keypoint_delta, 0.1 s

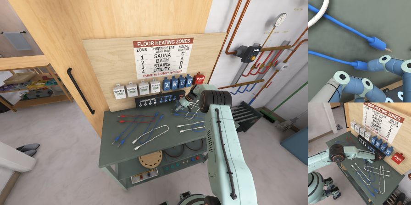R 210 668 655, -43 90 7, -88 -44 17, 32, tips 0 28 100, 19 11 132, -19 11 132. Base. Camera 685, 0 66 75, 100 0 0

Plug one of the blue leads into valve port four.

R500511499504502501496498503t500501502i500500500m500500500
